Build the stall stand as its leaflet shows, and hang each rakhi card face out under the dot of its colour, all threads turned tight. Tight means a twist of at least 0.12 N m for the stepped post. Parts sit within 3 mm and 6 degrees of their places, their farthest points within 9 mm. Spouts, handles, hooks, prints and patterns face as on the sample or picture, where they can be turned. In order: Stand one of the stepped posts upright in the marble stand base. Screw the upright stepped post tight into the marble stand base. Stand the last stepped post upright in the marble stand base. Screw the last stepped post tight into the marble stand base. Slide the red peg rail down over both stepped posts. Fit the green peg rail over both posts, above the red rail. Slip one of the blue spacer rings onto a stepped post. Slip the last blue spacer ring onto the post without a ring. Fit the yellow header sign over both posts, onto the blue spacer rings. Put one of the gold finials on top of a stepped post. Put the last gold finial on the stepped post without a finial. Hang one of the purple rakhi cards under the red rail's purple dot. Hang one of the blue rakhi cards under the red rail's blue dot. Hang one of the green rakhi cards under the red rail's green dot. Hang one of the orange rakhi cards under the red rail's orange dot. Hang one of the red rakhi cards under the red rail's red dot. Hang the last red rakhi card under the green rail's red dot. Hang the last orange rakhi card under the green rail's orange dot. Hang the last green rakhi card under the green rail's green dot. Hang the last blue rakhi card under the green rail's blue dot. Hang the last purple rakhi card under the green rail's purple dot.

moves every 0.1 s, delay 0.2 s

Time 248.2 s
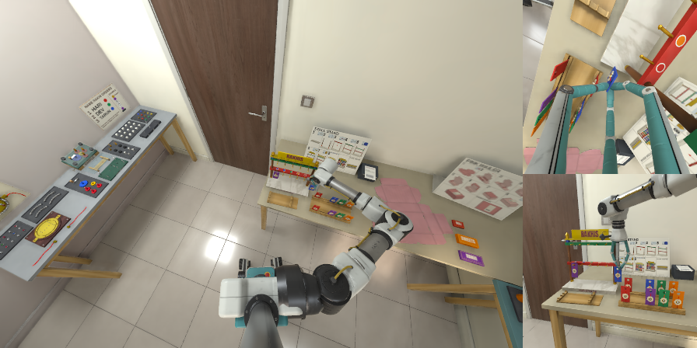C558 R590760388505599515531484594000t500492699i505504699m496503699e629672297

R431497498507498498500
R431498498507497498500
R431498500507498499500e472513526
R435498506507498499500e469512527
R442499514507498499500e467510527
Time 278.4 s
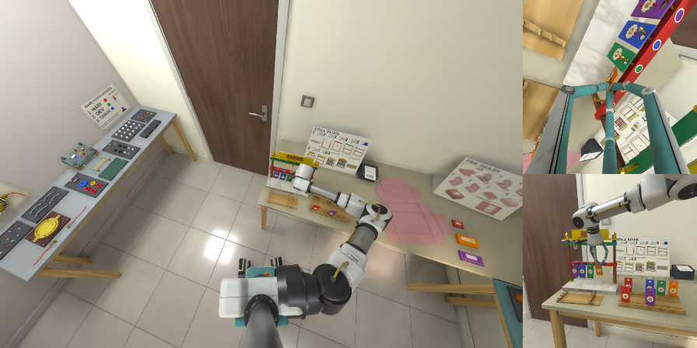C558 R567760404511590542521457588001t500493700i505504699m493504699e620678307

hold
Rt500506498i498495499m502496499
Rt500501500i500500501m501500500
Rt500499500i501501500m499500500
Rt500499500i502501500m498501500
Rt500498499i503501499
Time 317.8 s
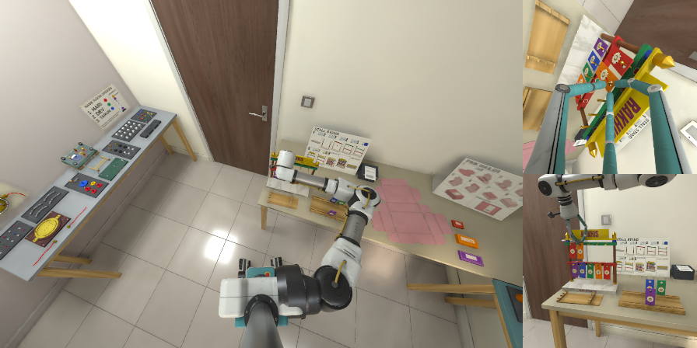C558 R540728407513587548523450584019t500485700i514508700m487508700e607668322

hold
hold
hold
hold
R500499502
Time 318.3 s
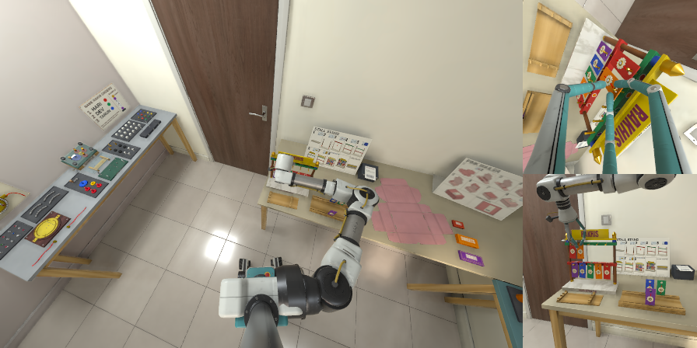C558 R539731405513587548524450584019t500485700i514508700m487508700e607669322

R500499504501500499500
R501499506
R501499506
R501499504
R500499502
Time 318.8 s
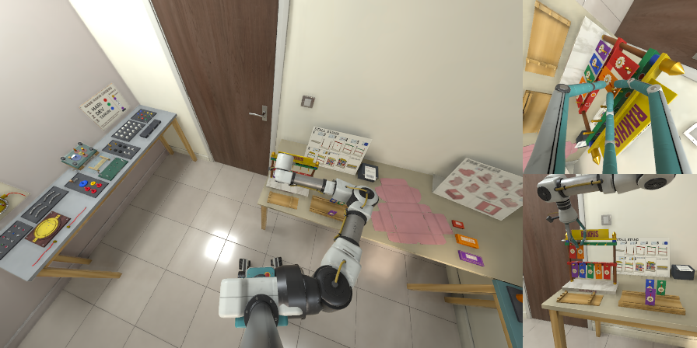C558 R539731407513587548523450583019t500485700i514508700m487508700e606669322

hold
hold
hold
hold
hold
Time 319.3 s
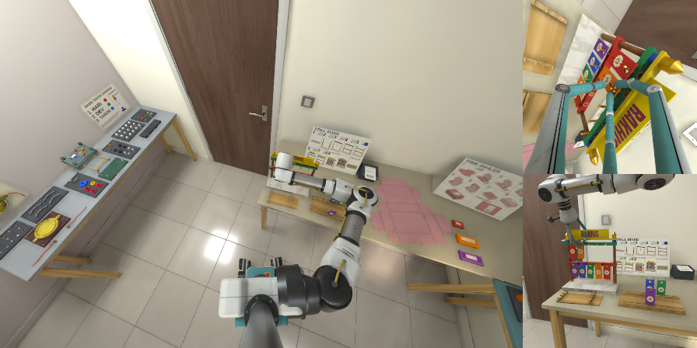C558 R540731408514586548523450583019t500485700i514508700m487508700e606669322

hold
hold
hold
R496499490t500499500m499500500
R494499481t500498500i501500500m499501500
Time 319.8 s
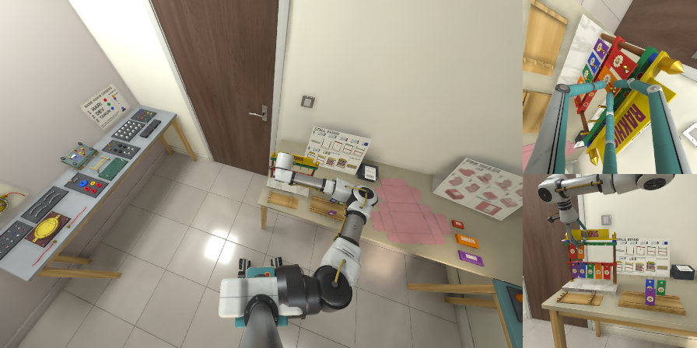C558 R540731408514586548523450583019t500485700i514508700m487508700e606669322

R495499472
R500500469499500500500
R514503468497501501500
R531506469495501501500e532496474
R547510471494501502500e540493465
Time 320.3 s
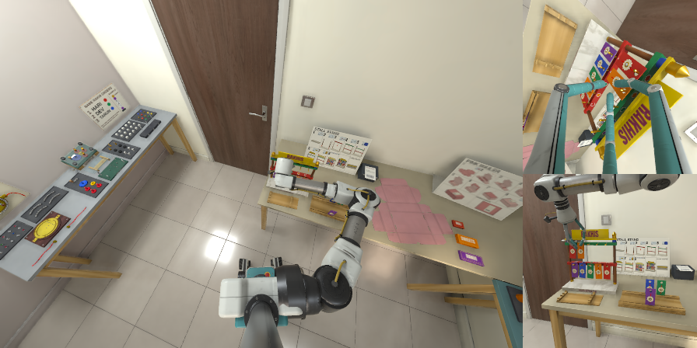C558 R539732400513587548523450583021t500483700i515508700m486509700e608670321

R557512473492501502500
R563514475492501502500
R565514477491501502500
R565515478491501502500
R565514480491501503500
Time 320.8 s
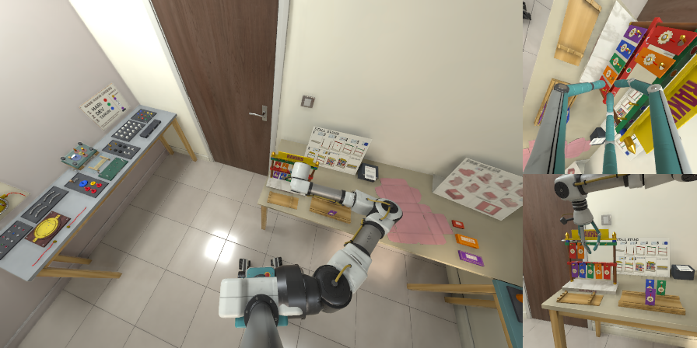C558 R560737388512591540526459587021t500483700i515508700m486509700e623668307

R566515481492502503500
R566515482492502503500
R567515483492501502500e520488463
R567516483491501502500
R567517484491501502500
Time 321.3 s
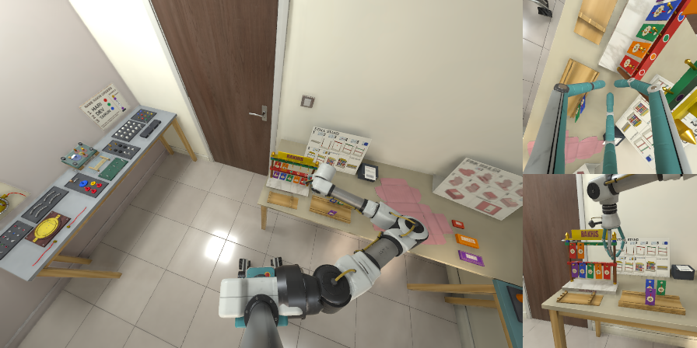C558 R587744380508596528529471591021t500483700i515508700m486509700e636666289

R566518484492501502500
R566519485492501502500
R566519485492502503500
R566520486492502503500
R564522486492501503500
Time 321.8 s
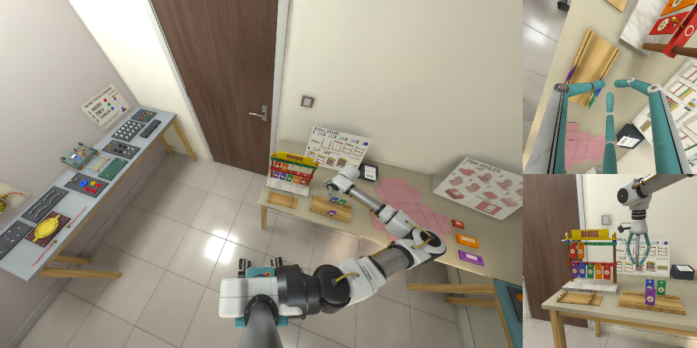C558 R615752373505599516531483594021t500483700i515508700m486509700e641663277

R558524488493501502500
R550523490494501501500
R536521492
R523517495497500500500
R511511497499500500500
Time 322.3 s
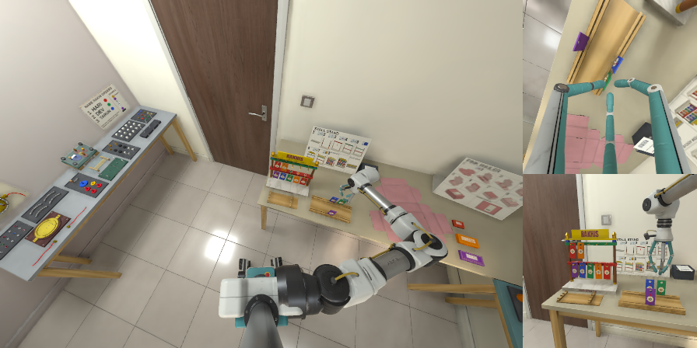C558 R641763367501600505533495594021t500483700i515508700m486509700e641664275

hold
hold
hold
hold
R498505499
R498512499
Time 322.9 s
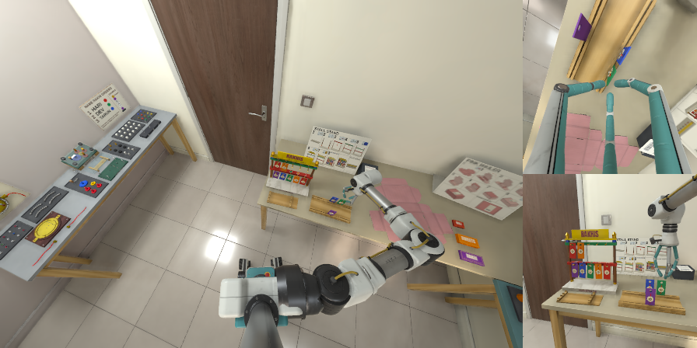C558 R644766367501600504533496594021t500483700i515508700m486509700e641665276

R498518499500499499500e496504509
R499517499
R499512499
hold
hold
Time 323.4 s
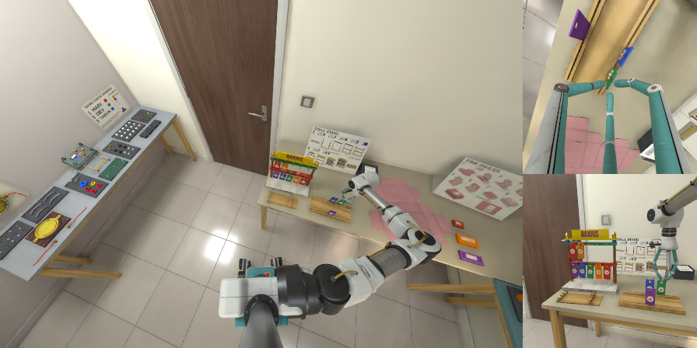C558 R644773367502600504532496595021t500483700i515508700m486509700e640667278

Rt500504500i496498500m502498500
Rt500506500i494497500m504497500
Rt500506500m504497500
Rt500506500i494497500m505497500
Rt500506500i494497500m505497500
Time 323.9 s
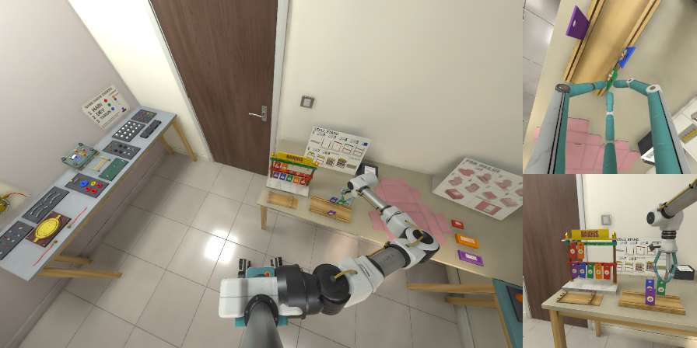C558 R644774367502600504532496595015t500486700i512506700m487507700e640667278

Rt500506500m505497500
Rt500502499i498498499m501499499
Rt500506497i494495496m506496497
Rt500510496i488492494m510493495
Rt500510496i489492495
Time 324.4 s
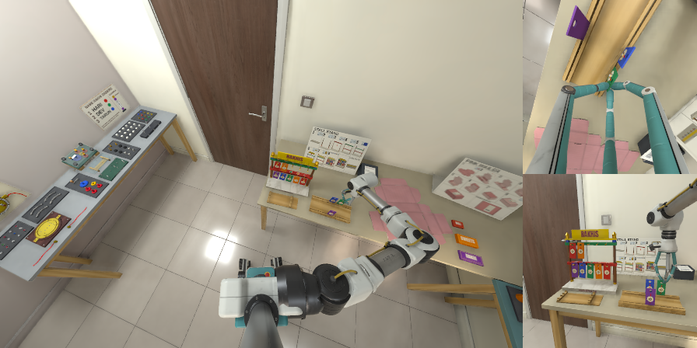C558 R644774367502600504532496595004t500492701i506505701m492505700e640667278

Ri491492496
hold
Ri492492496
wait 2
R499490499
R497481498m507493497
R489473495501500500500
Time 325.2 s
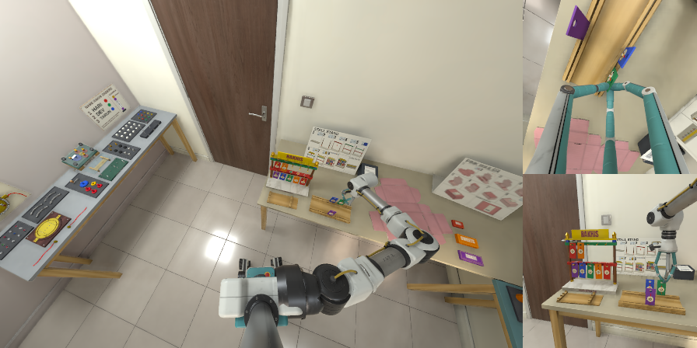C558 R644774367502600504532496595001t500493699i504504699m494504699e640667278

R477470491502500500500
R461468487503500499500i493491496
R448467486505499498500
R439468487505499498500
R435469490506498498500
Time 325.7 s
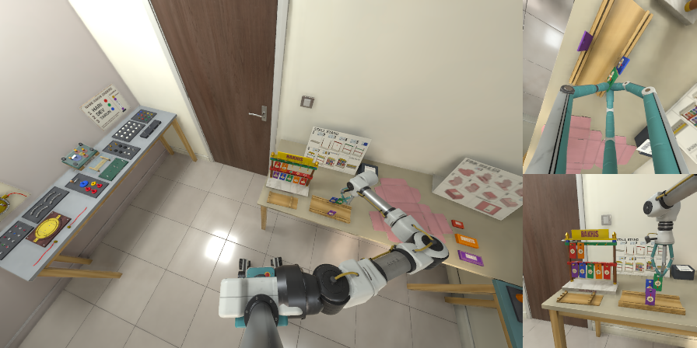C558 R636764365502600506532493594001t500492699i505504699m494504699e642664273

R432471494506498499500
R432473497506498499500
R431474502506498499500
R432474507506498499500e493501524
R432474513506499499500i493491497m506493497e489503533
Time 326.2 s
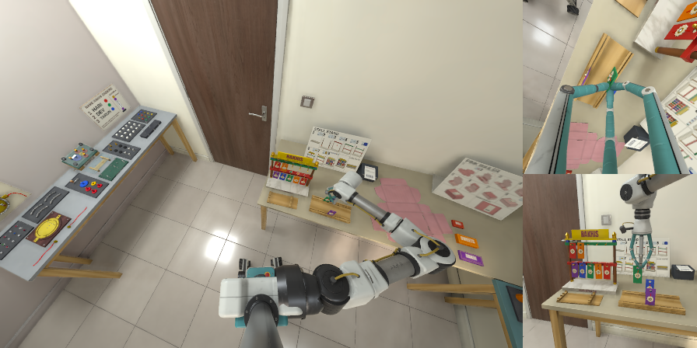C558 R609752363505599515529484594001t500492699i505504699m494504699e643662269

R434475517506499498500
R435475521506498498500
R437476526506498499500
R439477532506498499500
R442478537506499499500
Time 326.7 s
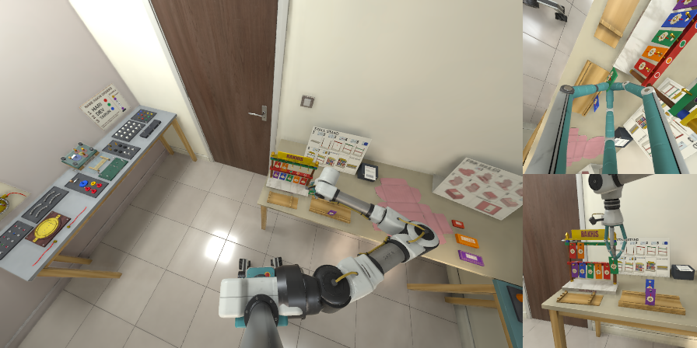C558 R582741370507597524527475593001t500492699i505503700m494503699e639663283

R446479541506498499500e467501550
R450480545506498499500
R459482546506498499500i494491496m505493497
R467485544506499499500
R479489537
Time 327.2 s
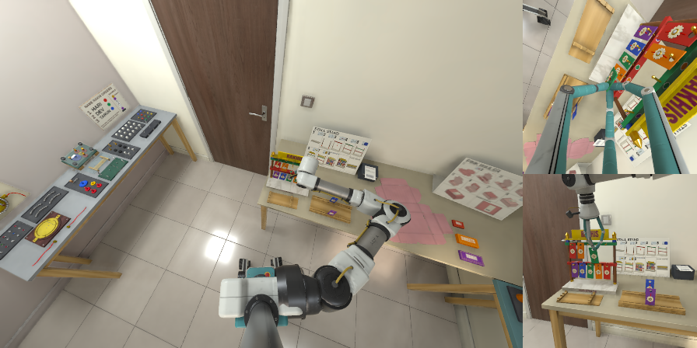C558 R560732387508595532524467591001t500492699i505503700m494503699e626665304

R488493527
R495496516
hold
R500498501501500499500
R500498499
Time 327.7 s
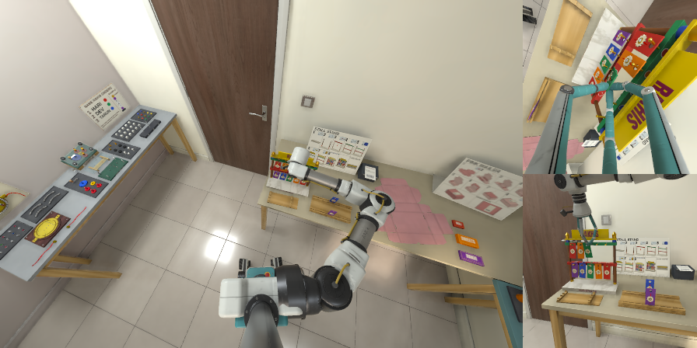C558 R554729400509593535523464590001t500492699i504503699m494503699e617665314

hold
hold
R500499503501499501500
R502499507
R503500511503499501500
R503500511
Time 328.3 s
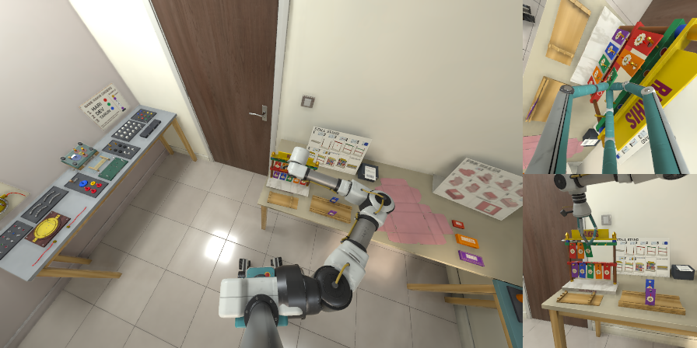C558 R554729401509593536523463590001t500492699i504503699m494503699e616665314

R502500509504499500500
R501499507504500499500i495492497m505493497
R501500505504500499500
R500500504504500499500
R500500503504500499500
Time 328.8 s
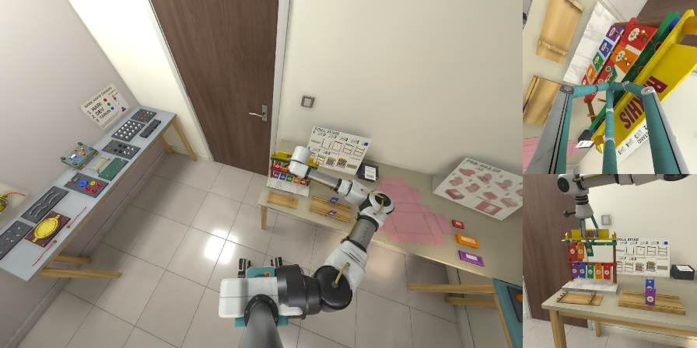C558 R555729405508591540522459589001t500492699i504503699m494503699e617666314

R500500502504500499500
hold
R499500500
hold
hold
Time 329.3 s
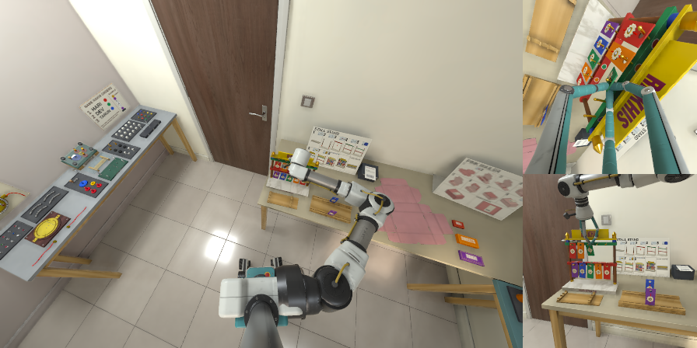C558 R556730407509589545522455586001t500492699i505503700m494503699e617667314

hold
Rt500508498i496494498m504495498
Rt500503499i499498499m501498499
Rt500499500i501500500m499500500
Rt500499500i501501500m499501500
Rt500498500i502501500m498501500
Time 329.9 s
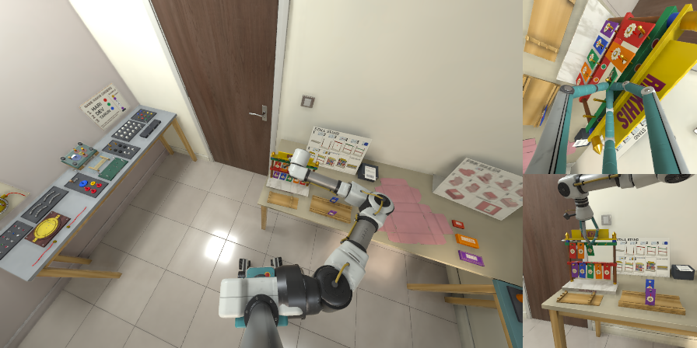C558 R556730407509589545521454586002t500491700i505503700m494503699e617667314

Rt500498500i503501500m498501500
Rt500495499i508503500m495503500
Rt500495499i510504500m495503500
Ri510504500
Rt500499500i510504501
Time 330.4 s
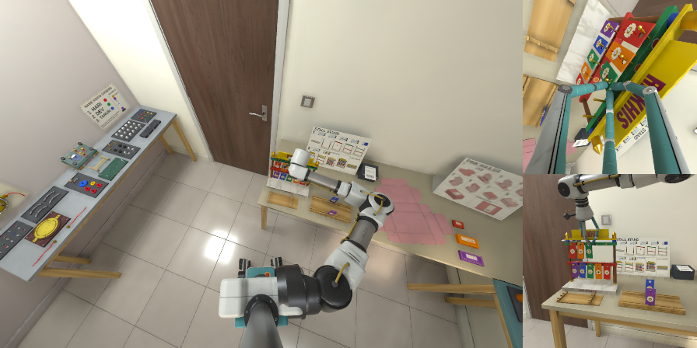C558 R556730407509589545521454586008t500487700i506505699m491505699e617667314

R498498499
R498494497501500500500i505501501
R497489494502500499500i498499500e504494497
R493487490503501498500i496498500
R488490486503502498500
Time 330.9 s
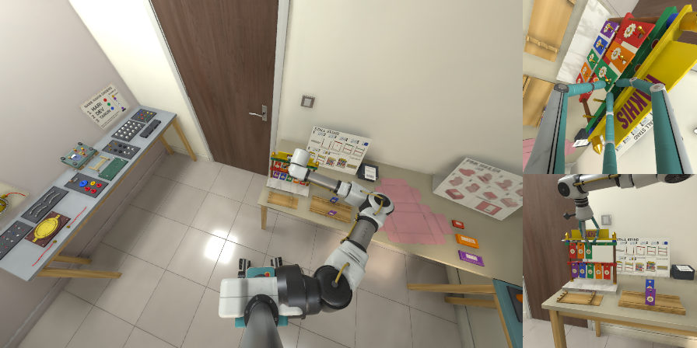C558 R556730407509589545521454586022t500484699i518510699m487507699e617667313

R485498486502503498500
R486505487501503498500
R490512490i499500500
R494513494
R497510497500501500500
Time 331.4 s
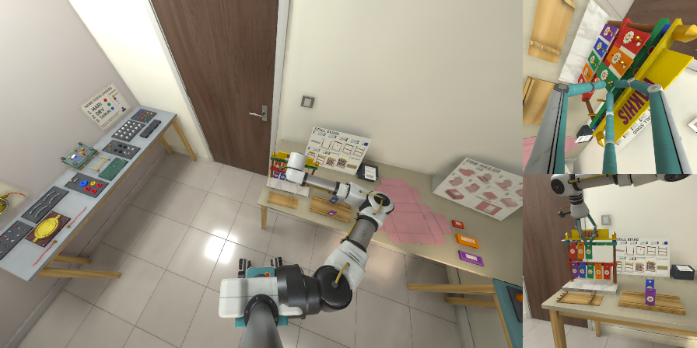C558 R552727403512587548523451584019t500484699i514508699m487507699e616667314

hold
R499501499
hold
hold
hold
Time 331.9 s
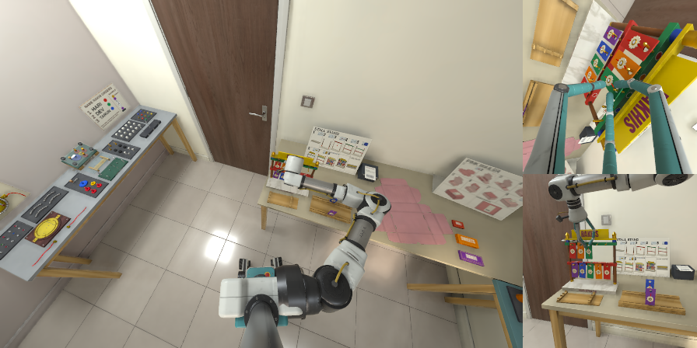C558 R551731402514587547524451584018t500484699i513508699m487507699e615669315

R499498501
R500498503
R500498504
R500499504501500500500
R500499504
R501499504
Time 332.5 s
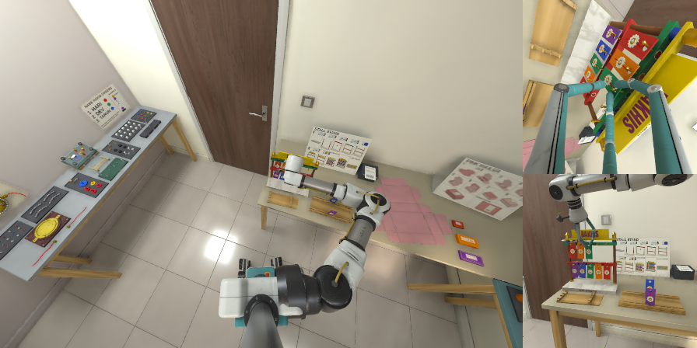C558 R551731403513587547524451584018t500484699i513508699m487507699e615669315

hold
hold
hold
hold
hold
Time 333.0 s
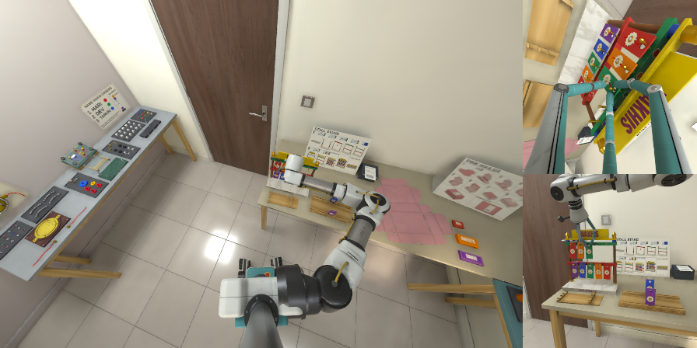C558 R552731405513587548524450583018t500484699i513508699m487507699e615669315

R496498490t500499500i501501500m499501500
R494499481
R495499472
R499501467499500500500i501500500e514498487
R514505467496500501500
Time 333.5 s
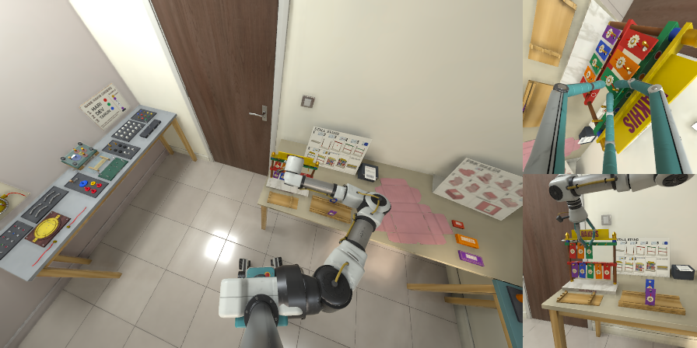C558 R551731401513587548524450583020t500483699i514509699m486508699e616669314

R530509468494501501500
R547513472492501502500
R556516474490501503500
R562518478489501503500
R564519480489502503500
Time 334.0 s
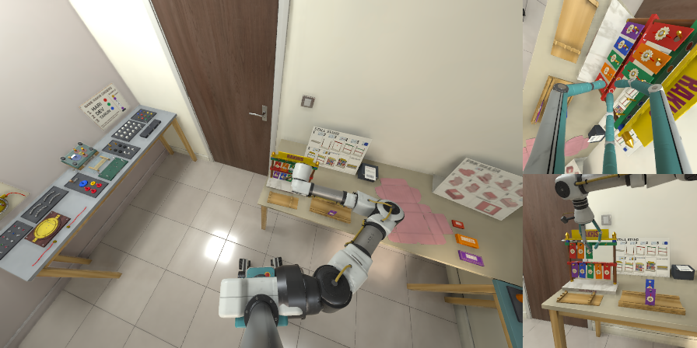C558 R561735389512590542525456586021t500483699i515508699m486508699e624668306

R565520482489502503500e526490459
R565520483490502503500e521489464
R564520485490502503500
R564521485490502503500
R565522486489501503500
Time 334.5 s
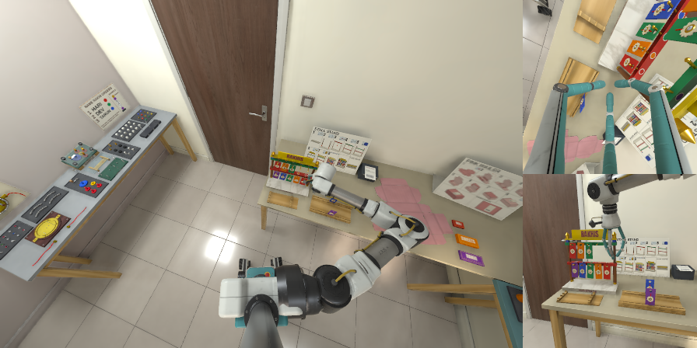C558 R588744380509596528529471591021t500483699i515508699m486508699e636665289

R565523487490501503500
R564525488490501504500
R562527489490502503500
R556528490491502503500
R548527492492502502500
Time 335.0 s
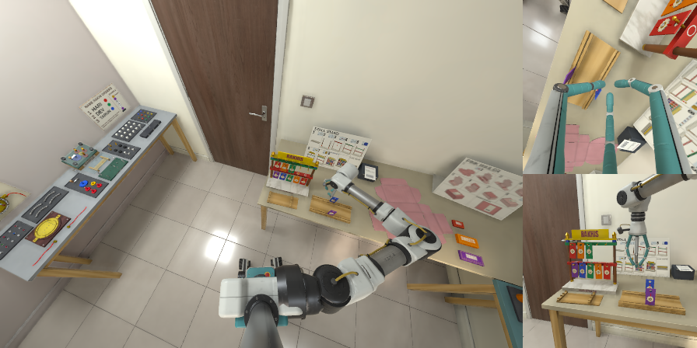C558 R614755375504599513531486594021t500483699i515508699m486508699e640664280

R534523494494501502500
R521519496
R509511498
hold
hold
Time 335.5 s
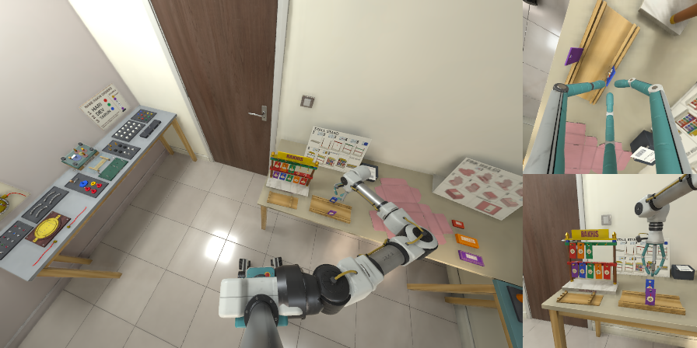C558 R631766371500600503533497594021t500483699i515508699m486508699e639666280

R499499499
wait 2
R499503499500499499500
R498508499
R498512499500498499500
R499514499
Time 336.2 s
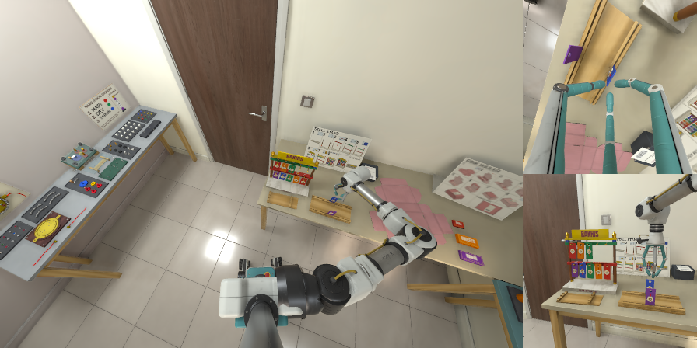C558 R631767372501600503533496594021t500483699i515508699m486508699e639667281

R500513499e497502506
R500511499
R499506499
hold
hold
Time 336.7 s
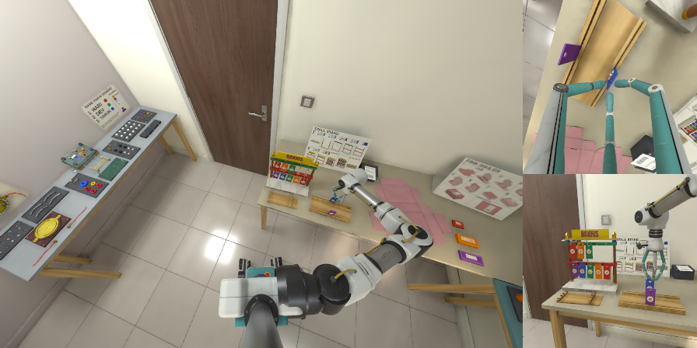C558 R631773371502600503532496595021t500483699i515508699m486508699e638668282

Rt500502500i498499500m502499500
Rt500504500i496498500m504498500
hold
Rt500504500i496498500m503498500
Rt500504500i496498500m503498500
Rt500504500i496498500m503498500
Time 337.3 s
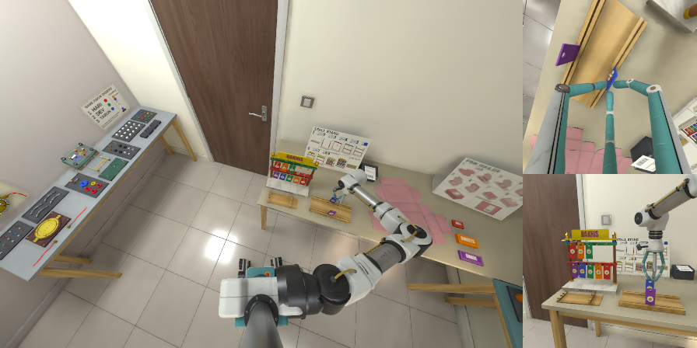C558 R631774372502600503532496595014t500487699i512507699m489507699e638668283

Rt500504500i496498500m503498500
Rt500504500i496497500m504498500
Rt500499500i496497500m504498500
Ri495497500m499500500
Rt500504499i496497498m503497499
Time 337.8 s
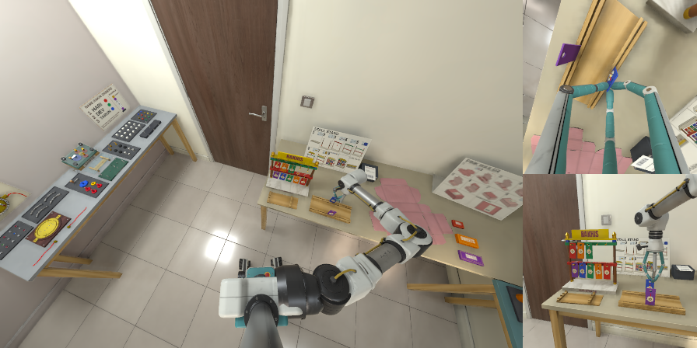C558 R631774372502600503532496595004t500491700i507505700m493505700e638668283

Rt500510497i492495495m508495496
Rt500511497i491494495m511494496
Ri490493495
Rm509494496
Ri491493496
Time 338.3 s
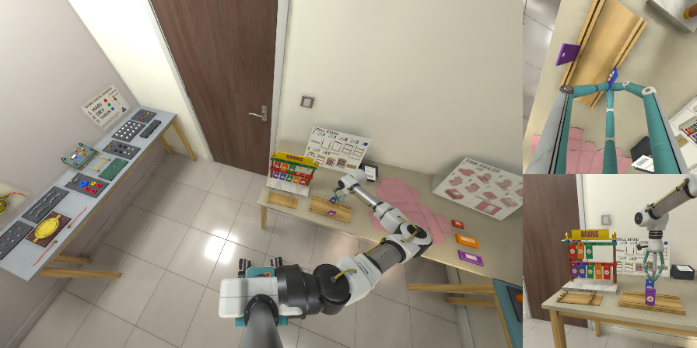C558 R631774372502600503532496595001t500492699i504504699m495504699e638668283

hold
hold
R498491499
R497482499501500500500
R490471500502500500500
R481465501503499499500
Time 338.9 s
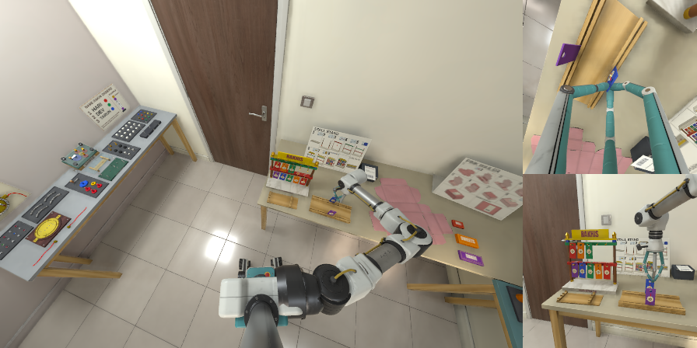C558 R631774371502600503532496595001t500492699i504504699m495504699e638668282

R468461504505499498500
R457461507506499498500
R448462510507499498500
R445464511507498498500
R443466512508498498500
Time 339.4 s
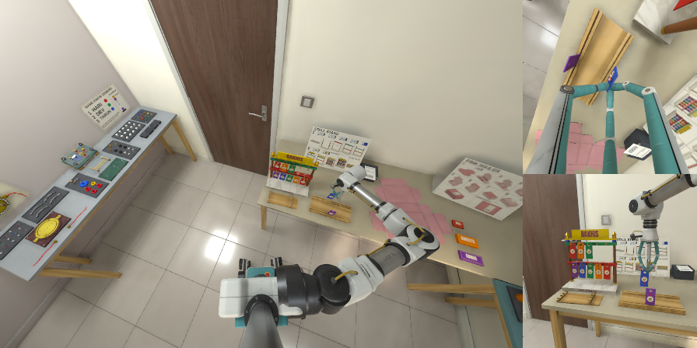C558 R622760373503600509531491595001t500492699i504504699m495504699e639665280

R442467512508498498500e494498515
R441468513508498498500e492497519
R441469514508498498500
R441471516508498498500
R442472517508498498500
